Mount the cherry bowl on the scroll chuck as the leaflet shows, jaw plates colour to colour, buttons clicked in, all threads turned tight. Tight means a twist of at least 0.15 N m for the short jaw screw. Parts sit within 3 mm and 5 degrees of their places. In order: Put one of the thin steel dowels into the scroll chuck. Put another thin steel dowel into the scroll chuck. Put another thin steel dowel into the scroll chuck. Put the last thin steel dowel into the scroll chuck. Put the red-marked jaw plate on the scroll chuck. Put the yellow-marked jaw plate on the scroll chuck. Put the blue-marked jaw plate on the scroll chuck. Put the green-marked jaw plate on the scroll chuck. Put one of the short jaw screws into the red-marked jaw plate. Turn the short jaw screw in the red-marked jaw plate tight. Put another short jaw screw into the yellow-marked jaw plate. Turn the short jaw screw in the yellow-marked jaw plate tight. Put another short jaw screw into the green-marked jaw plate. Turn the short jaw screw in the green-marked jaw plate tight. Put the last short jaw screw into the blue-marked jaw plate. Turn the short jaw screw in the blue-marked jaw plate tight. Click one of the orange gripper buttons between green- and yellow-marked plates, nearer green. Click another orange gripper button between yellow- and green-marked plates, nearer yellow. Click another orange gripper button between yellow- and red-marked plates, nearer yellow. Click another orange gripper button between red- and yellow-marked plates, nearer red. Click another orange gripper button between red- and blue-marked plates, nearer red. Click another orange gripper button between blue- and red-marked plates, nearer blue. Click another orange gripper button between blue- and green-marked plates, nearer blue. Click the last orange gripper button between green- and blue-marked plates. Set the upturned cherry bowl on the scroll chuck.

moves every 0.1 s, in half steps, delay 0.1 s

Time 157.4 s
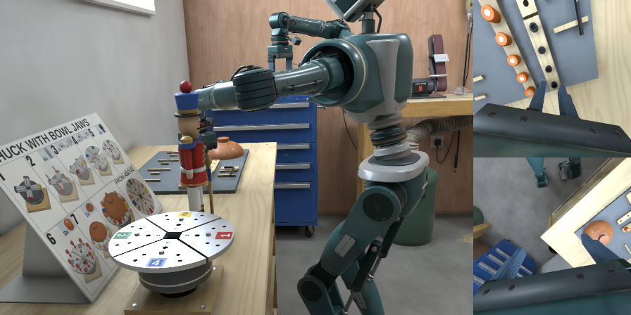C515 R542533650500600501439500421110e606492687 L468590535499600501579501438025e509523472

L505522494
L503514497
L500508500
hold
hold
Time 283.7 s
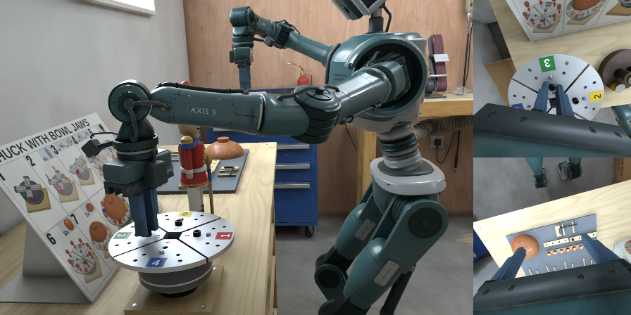C515 R506533578499600500486500401110e543492642 L458572408499600500551500586011e531530425

hold
L500500500500526500500
L500500500500570500500
L500500500500602500500
L500500500500614500500e505492497
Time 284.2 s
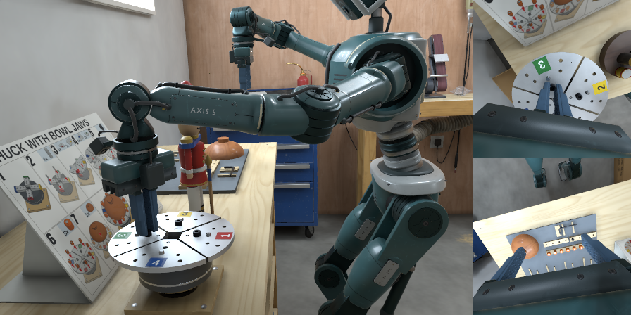C515 R506533578499600500486500401110e543492642 L458572408499600500581501558010e531530425

L500500500500616500500
L500500500500616500500
L500500500500616500500
L500500500500618500500
L500500500500618500500
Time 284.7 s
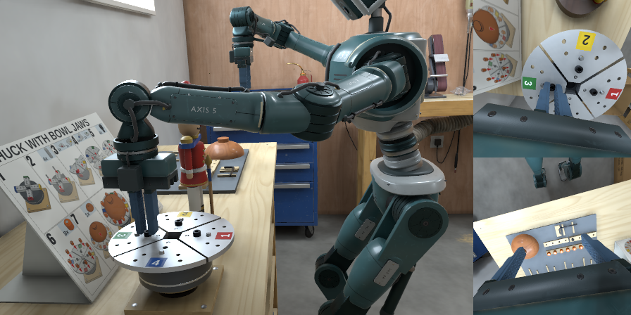C515 R506533578499600500486500401110e543492642 L458572408499600500591501459010e531529425

L500500500500616500500
L500500500500616500500e503492497
L500500500500616500500
L500500500500616500500
L500498500500616500500
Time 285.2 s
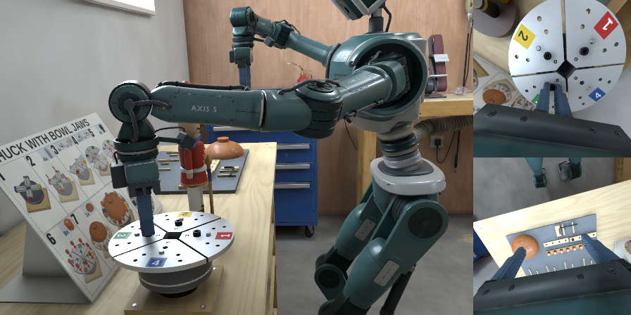C515 R506533578499600500486500401110e543492642 L458572408499600500511500401010e531528424

L500498500500618500500
L500498500500618500500
L499498502500604500500
L499498502500582500500
L499498502500554500500
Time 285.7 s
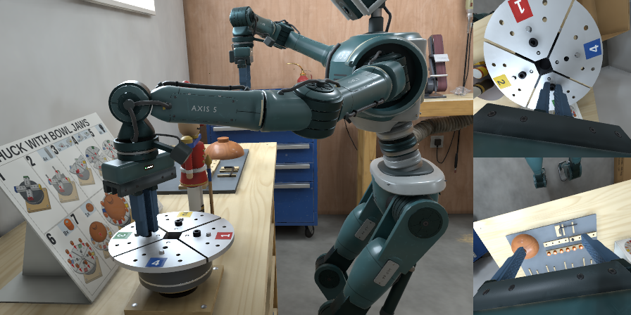C515 R506533578499600500486500401110e543492642 L458573408499600500426499432010e531528424

L500498500500526500500
hold
hold
L499498502500534500500e498488499
L499498502500568500500
